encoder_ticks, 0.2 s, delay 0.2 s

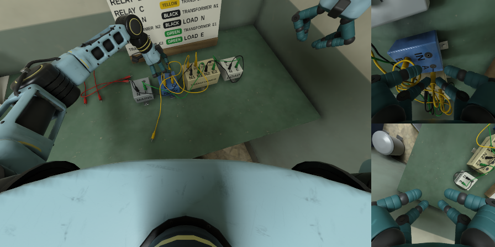R joints 88 63 -63 98 93 -115 -11, 460 -333 324, 0 0 -100, 68 73 0, 33, tips 19 -24 109, 19 24 109, -19 17 131, -19 -17 131. L joints 67 25 -72 60 89 -73 -149, 588 94 83, 1 -42 -91, 100 4 0, 32, tips 19 24 109, 19 -24 109, -19 -11 129, -19 11 129. Torso joints 768. Base. Head 0 68. Camera 112 -1 593, 38 0 -93, 0 -100 0
3054,2768,1330,3168,3106,737,1918,33,19,-24,109,19,24,109,-19,17,131,-19,-17,131,2812,2334,1231,2734,3066,1219,348,32,19,24,109,19,-24,109,-19,-11,129,-19,11,129,768,0,0,2048,2049,2817

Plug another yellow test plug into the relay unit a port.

3054,2768,1330,3168,3106,737,1917,33,19,-24,109,19,24,109,-19,17,131,-19,-17,131,2832,2311,1209,2719,3038,1196,375,32,19,24,109,19,-24,109,-19,4,121,-19,-4,121,768,0,0,2048,2048,2817
